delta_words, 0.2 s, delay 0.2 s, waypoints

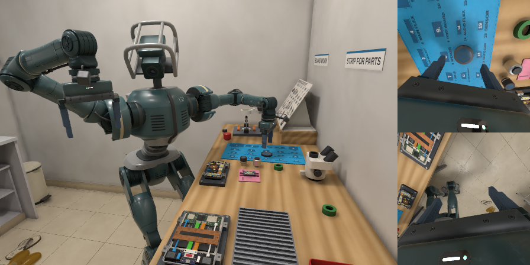R -282 152 587, 0 100 0, -81 0 -59, 110. L 337 413 1127, -1 100 1, -56 0 -83, 82. Base. Camera 484, -1 29 96, 100 5 0

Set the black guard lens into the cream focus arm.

L down 35 tipaway 0 B500500500
